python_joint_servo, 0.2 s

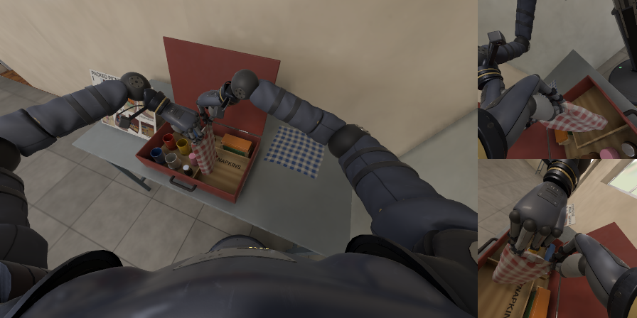R joints 64 17 -64 92 60 -59 5, 559 88 307, 10 16 -98, 48 86 18, 0, tips 15 40 125, 25 50 126, 6 49 126, -10 43 56, -22 42 51. L joints 79 49 -86 93 128 -68 -86, 481 130 290, 5 -22 -97, 46 87 -18, 0, tips 14 -36 125, 25 -48 125, 6 -49 125, -10 -43 56, -22 -42 51. Torso joints 834. Base. Head -3 58. Camera 119 -3 731, 53 -3 -85, -5 -100 0
right.servo_j([1.109, 0.297, -1.120, 1.607, 1.040, -1.034, 0.095])
right.gripper.move(0.000)
right.move_thumb(0.015, 0.040, 0.125)
right.move_index(0.025, 0.050, 0.126)
right.move_middle(0.006, 0.049, 0.126)
right.move_ring(-0.010, 0.043, 0.056)
right.move_little(-0.022, 0.042, 0.051)
left.servo_j([1.375, 0.851, -1.505, 1.629, 2.237, -1.188, -1.507])
left.gripper.move(0.000)
left.move_thumb(0.014, -0.036, 0.125)
left.move_index(0.025, -0.048, 0.125)
left.move_middle(0.006, -0.049, 0.125)
left.move_ring(-0.010, -0.043, 0.056)
left.move_little(-0.022, -0.042, 0.051)
torso.move(0.834)
base.move(0.000, 0.000, 0.000)
head.move(-0.053, 1.013)

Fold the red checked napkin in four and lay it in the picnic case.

right.servo_j([1.110, 0.297, -1.120, 1.606, 1.042, -1.035, 0.094])
right.move_thumb(0.019, 0.077, 0.106)
right.move_index(0.018, 0.032, 0.117)
right.move_middle(0.004, 0.030, 0.115)
right.move_little(-0.021, 0.042, 0.051)
left.move_thumb(0.020, -0.074, 0.106)
left.move_index(0.018, -0.033, 0.117)
left.move_middle(0.005, -0.033, 0.115)
left.move_little(-0.021, -0.042, 0.051)
head.move(-0.053, 1.011)
